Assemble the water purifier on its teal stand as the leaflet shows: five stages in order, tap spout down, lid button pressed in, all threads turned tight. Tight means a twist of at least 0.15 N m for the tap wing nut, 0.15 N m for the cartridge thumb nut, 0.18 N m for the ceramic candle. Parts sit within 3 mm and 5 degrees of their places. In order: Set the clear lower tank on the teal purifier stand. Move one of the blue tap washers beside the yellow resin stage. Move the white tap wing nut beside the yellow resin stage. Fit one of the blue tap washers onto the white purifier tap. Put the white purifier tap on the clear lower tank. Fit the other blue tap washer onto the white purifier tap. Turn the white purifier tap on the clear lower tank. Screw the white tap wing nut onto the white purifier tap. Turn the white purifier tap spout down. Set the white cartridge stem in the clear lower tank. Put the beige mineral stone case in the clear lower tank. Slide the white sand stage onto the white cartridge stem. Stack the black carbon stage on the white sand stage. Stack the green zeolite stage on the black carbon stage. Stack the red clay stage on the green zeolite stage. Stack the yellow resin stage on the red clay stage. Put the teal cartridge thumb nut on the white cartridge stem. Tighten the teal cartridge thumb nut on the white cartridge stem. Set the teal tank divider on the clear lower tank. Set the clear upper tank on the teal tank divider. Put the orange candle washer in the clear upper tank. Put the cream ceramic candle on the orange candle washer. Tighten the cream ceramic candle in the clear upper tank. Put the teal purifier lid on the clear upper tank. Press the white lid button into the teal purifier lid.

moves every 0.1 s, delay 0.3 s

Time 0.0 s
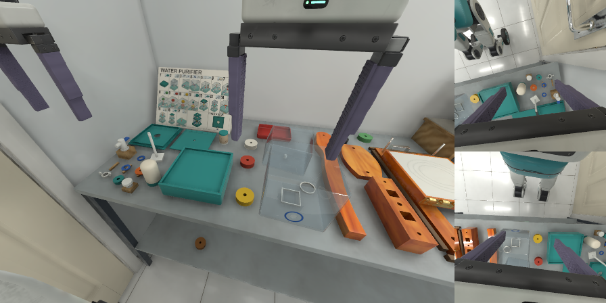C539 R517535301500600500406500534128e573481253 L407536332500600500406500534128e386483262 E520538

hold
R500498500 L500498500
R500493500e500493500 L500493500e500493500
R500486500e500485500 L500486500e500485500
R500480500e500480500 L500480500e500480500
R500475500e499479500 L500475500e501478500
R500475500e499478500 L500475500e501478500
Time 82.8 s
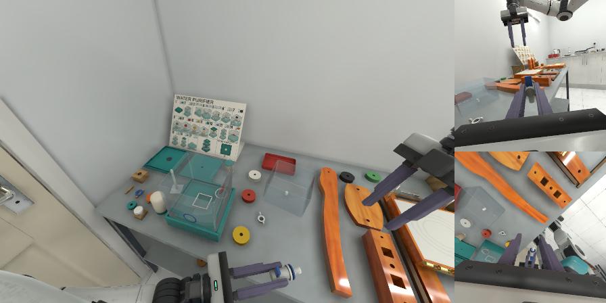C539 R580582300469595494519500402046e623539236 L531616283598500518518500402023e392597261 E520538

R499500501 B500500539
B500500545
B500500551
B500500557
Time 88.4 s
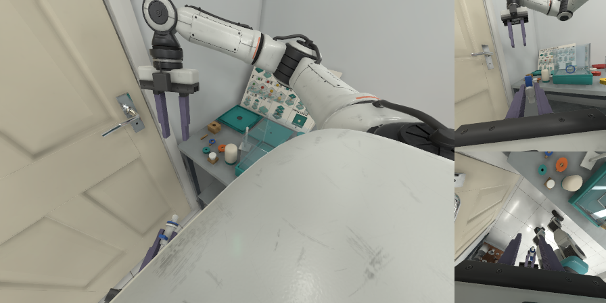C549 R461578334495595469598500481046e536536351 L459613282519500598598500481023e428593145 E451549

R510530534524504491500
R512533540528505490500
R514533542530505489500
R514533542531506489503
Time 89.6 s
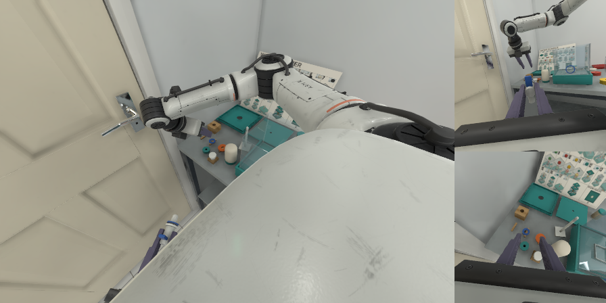C549 R474611376533572561591494458049e523543348 L459612282519500598598500481023e429593145 E451549

R506520517514502495500
R503517507507501497500
R501510502503500499500
hold
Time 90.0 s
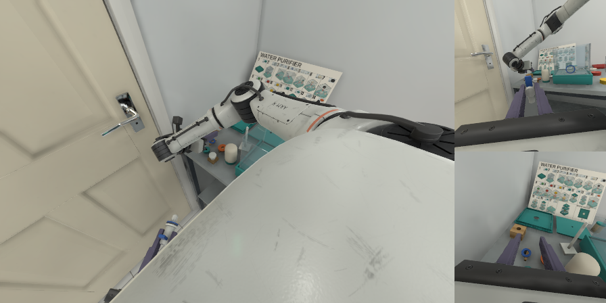C549 R479622390547537580587499450049e511556341 L459612282519500598598500481023e429593145 E451549

R500501500
hold
R501501500
R501505500
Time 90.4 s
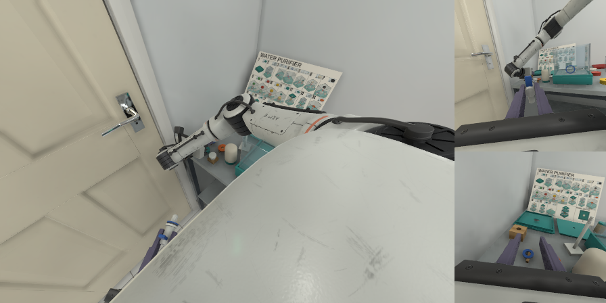C549 R479626392548530582586500450049e507561338 L459612282519500598598500481023e429593145 E451549

R500511499
R499516498
R499518499499500501500
R500515500
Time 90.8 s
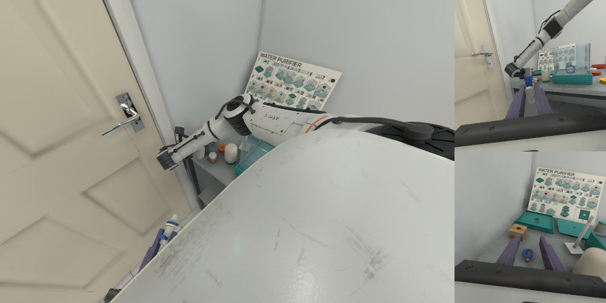C549 R480627392548531582586500450049e507562337 L459612282519500598598500481023e429593145 E451549

R499510500500500500500
R500505499
hold
R500500500
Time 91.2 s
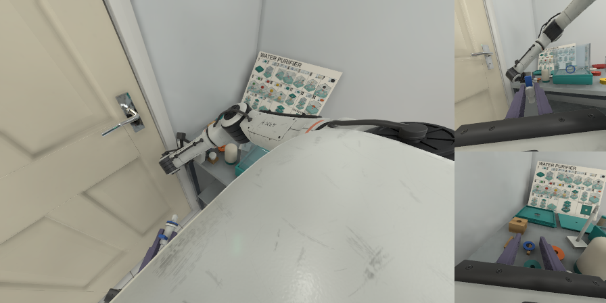C549 R479634392548532582586500449049e506566334 L459612282519500598598500481023e429593145 E451549

hold
R499500500500500500497
R500500500
R500500500
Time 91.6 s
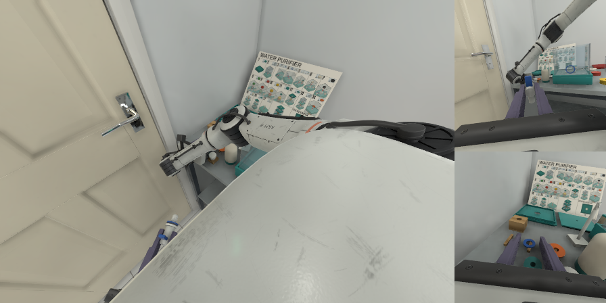C549 R479635392548531582586500449049e505567333 L459612282519500598598500481023e429593145 E451549

hold
R500500500500500500497
hold
R500500500500500500497
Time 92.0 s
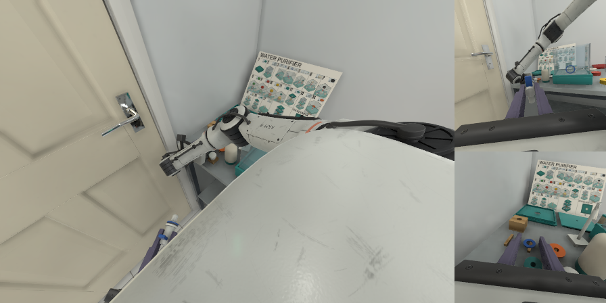C549 R479635392548531582586500449046e505567333 L459612282519500598598500481023e429593145 E451549

hold
R500500500500500500497
hold
R500500500500500500497
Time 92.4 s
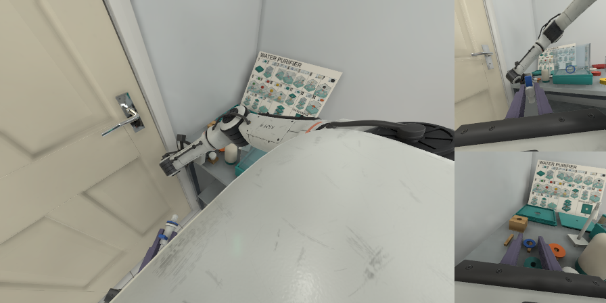C549 R479635392548531582586500449040e505567333 L459612282519500598598500481023e429593145 E451549

hold
R500500500500500500497
hold
R500500500500500500497
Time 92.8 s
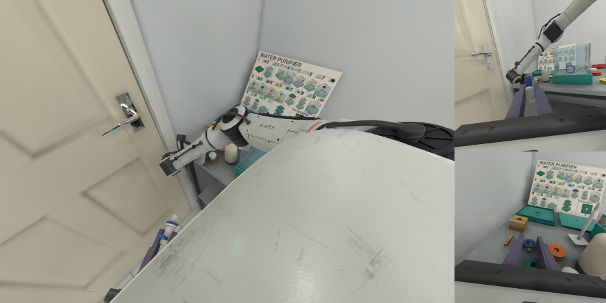C549 R479635392548531582586500449034e505567333 L459612282519500598598500481023e429593145 E451549

hold
hold
hold
R500491500
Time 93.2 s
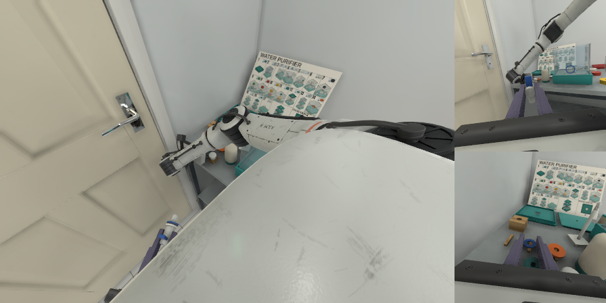C549 R479635392548531582586500449031e505567333 L459612282519500598598500481023e429593145 E451549

R500480500
R500468500500499500500e509477515
R499458500500496500500e513469519
R497452499500492500500
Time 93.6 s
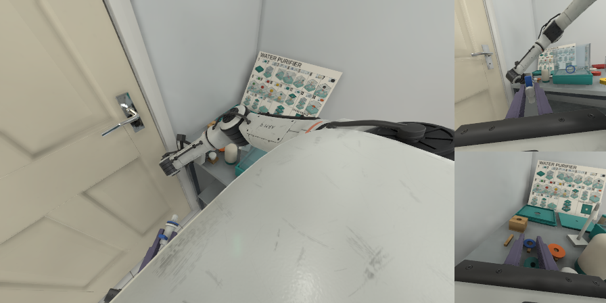C549 R479634392548531582586500449031e506566334 L459612282519500598598500481023e429593145 E451549

R496450498500489500500
R496449498500488500500
R496449498500488499500
R496449498501488499500
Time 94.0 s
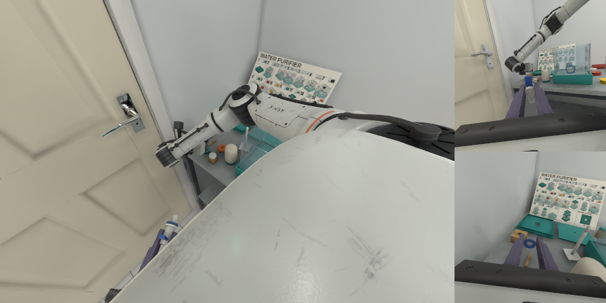C549 R479620392544531584589500454031e512554342 L459613282519500598598500481023e428593145 E451549

R495451498501488500500e524467508
R496460498500490500500
R497470499500493499500
R498483500501496499500
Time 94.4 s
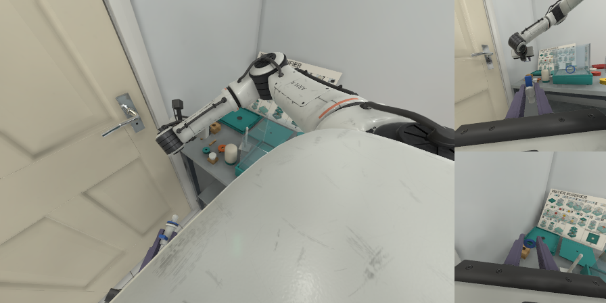C549 R477595390525532592597500474031e524540349 L459613282519500598598500481023e428593145 E451549

hold
R500500500
hold
hold
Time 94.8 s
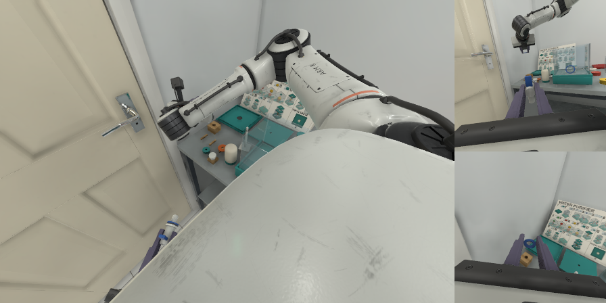C549 R475581390514532594599500486031e531531350 L459612282519500598598500481023e428593145 E451549

B500500495
B500500487
B500500477
R501500500 B500500468
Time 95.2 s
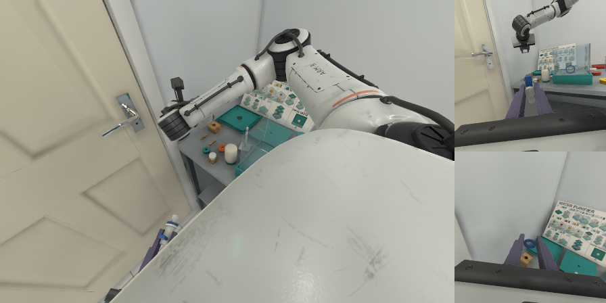C549 R475581390514531594599500486031e531531350 L459613282519500598598500481023e428593145 E451549

B500500459
R501500501 L501500500 B500500452
R501500501 B500500445
B500500438
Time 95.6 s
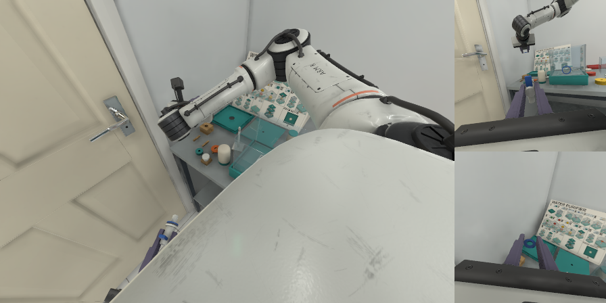C549 R475581390514531594599500485031e531531350 L459613282519500598598500481023e429593145 E451549

R501500500 L500500501 B500500432
B500500427
B500500424
B500500422
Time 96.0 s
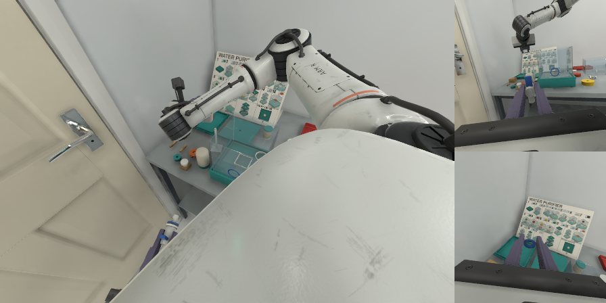C549 R476581390514531594599500486031e531531350 L459613282519500598598500481023e429593145 E451549

B500500420
B500500419
R501500500500501500500 B500500420
B500500423
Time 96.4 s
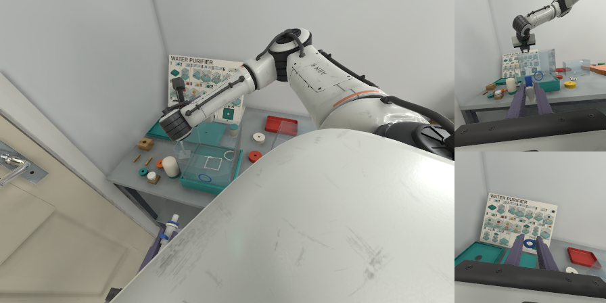C549 R476581390514531594599500486031e532531350 L459613282519500598598500481023e429593145 E451549

B500500426
B500500429
B500500434
R499500500 B500500441
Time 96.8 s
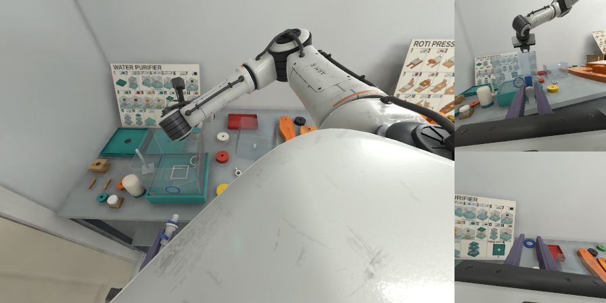C549 R476581390514531594599500485031e531531350 L459613282519500598598500481023e429593145 E451549

B500500448
B500500455
B500500463
R499499499 B500500472
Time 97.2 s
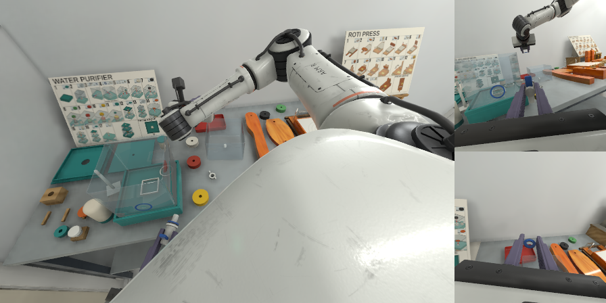C549 R476581390514531594599500485031e531531350 L459613282519500598598500481023e429593145 E451549

R499499499500500500500 L499500499 B500500481
B500500491
R499500500
hold
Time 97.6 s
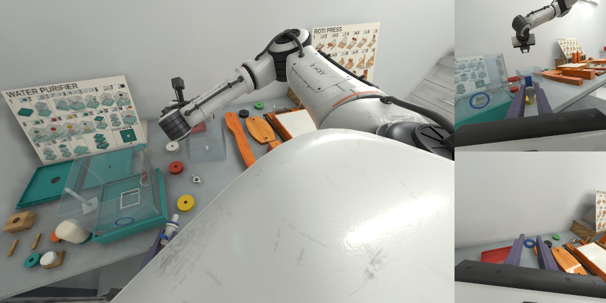C549 R476581390514531594599500485031e531531350 L459613282519500598598500481023e429593145 E451549

hold
hold
L501499500
L505493498503504499500
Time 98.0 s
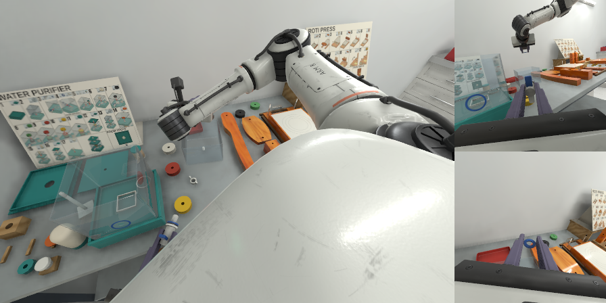C549 R475581390514531594599500485031e531531350 L459613282519500598598500481023e429593145 E451549

L505487495505507497500
L490490488504505497500
L474496482502502498500
L462502482499498499500
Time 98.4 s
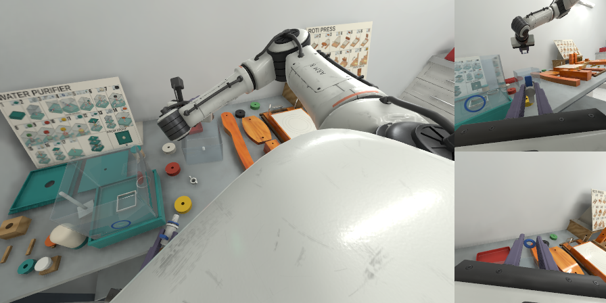C549 R475581390514531594599500485031e531531350 L460612282520499598598500480023e426592146 E451549

L454505484498494501500
L452505485498491502500
L454504486497489502500
L462505491498487502500
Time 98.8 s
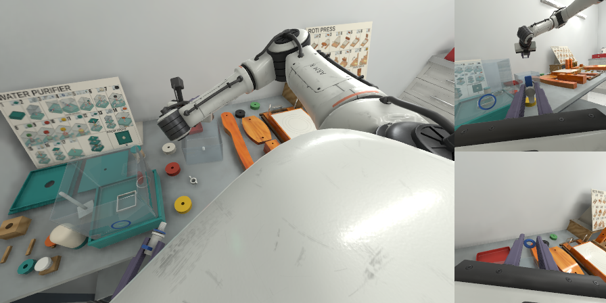C549 R475581390514531594599500485031e531531350 L450609275524495597597497476023e414582144 E451549

L472506496499486502500
L485507501499484501500
L495508506499483500500e550533492
L501509508500481500500e564540496
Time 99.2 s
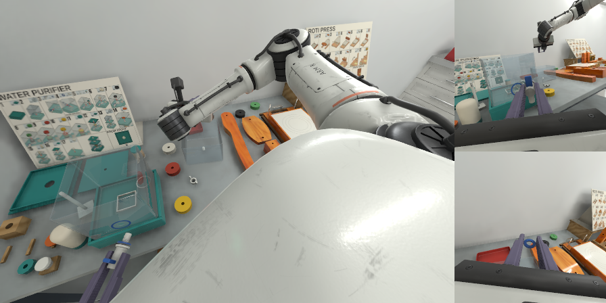C549 R475581390514531594599500485031e531531350 L431611270509499600600500491023e414575137 E451549

L503509507500481500500e570537503
L503508507500483500500
L503507506499486500500
L502504503499492500500
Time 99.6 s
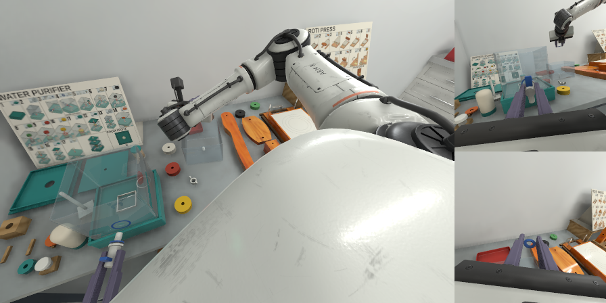C549 R475581390514531594599500485031e531531350 L427615271484500599599500516023e433588135 E451549

L501502501500497500500
hold
hold
L498499505
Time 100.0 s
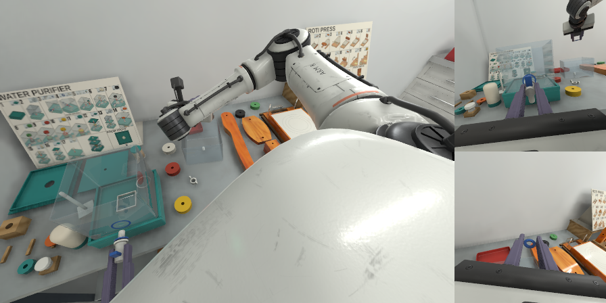C549 R475581390514531594599500485031e531531350 L428617274464501593593501536023e456597138 E451549

L495499509
L495499510
L496499509
L497500507
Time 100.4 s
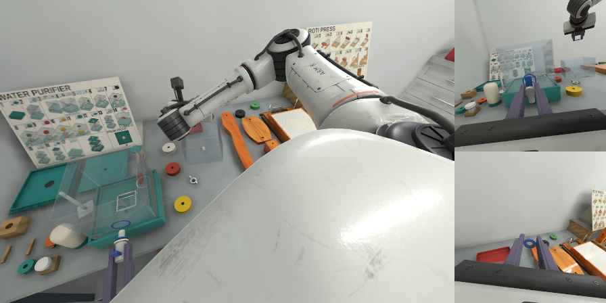C549 R475581390514531594599500485031e531531350 L428618274464500593593500536023e456598139 E451549

L498501505
L499500503
hold
hold
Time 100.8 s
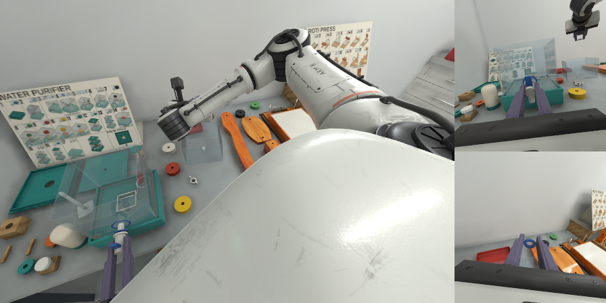C549 R475581390514531594599500485031e531531350 L426617278464500593593501536023e457600142 E451549

L500500500
L500500501
L498500505
L497500508
L496500510
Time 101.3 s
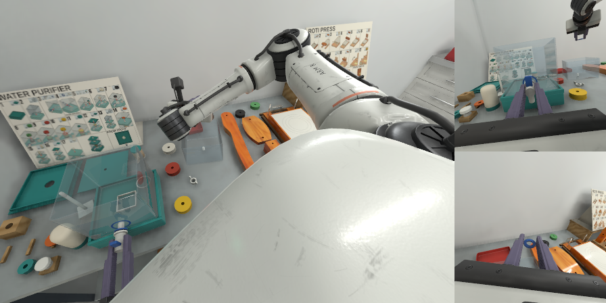C549 R475581390514531594599500485031e531531350 L426617279464500593593500536023e457600143 E451549

L496500509
L498500506
hold
hold
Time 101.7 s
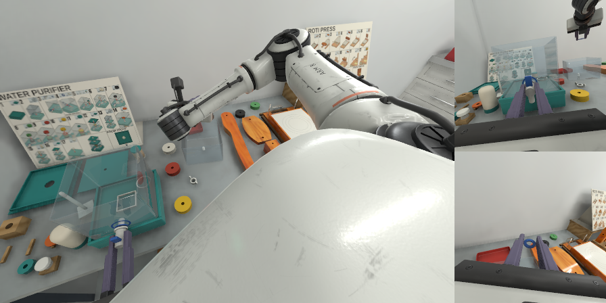C549 R475581390514531594599500485031e531531350 L425617282464500593593500536023e458602146 E451549

hold
R489498494495499500500
R478495487489497499500
R466492479484496498500 L500500500500501500500
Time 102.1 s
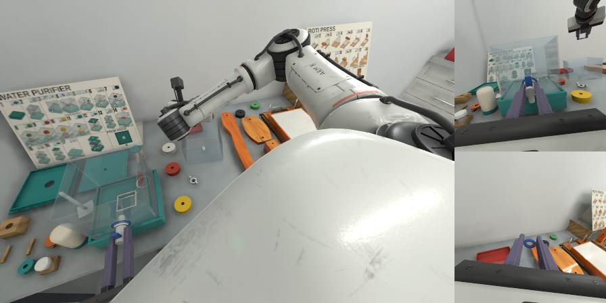C549 R475581390514531594599500485031e531531350 L424617284464500593593500536023e459603148 E451549

R459491475481495498500
R455490472479494498500
R455489471478494498500
R456490468477494498500
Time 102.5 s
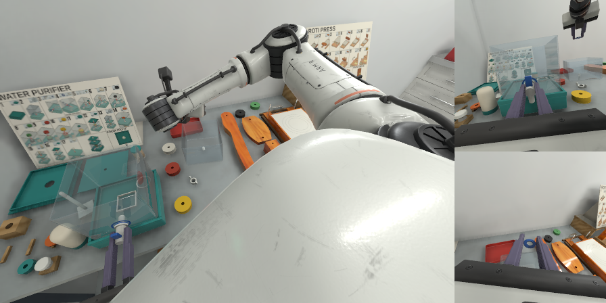C549 R466579384512544589599496489031e526528349 L424617284464500593593501536023e458603147 E451549

R457492465477494498500e469488487
R459494461477494498500
R463495456476494498500
R468498452476493498500
